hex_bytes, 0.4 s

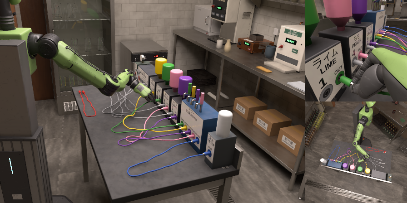R 31 769 1661, 53 81 26, 54 -9 -84, 0, tips 15 37 124, 16 55 126, 6 44 65, -10 42 57. Base. Camera 845, 2 42 91, 100 -4 0

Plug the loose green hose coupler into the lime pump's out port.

82D8047C6802813817FEE8008008008008008008008077F480080D7F7800800800
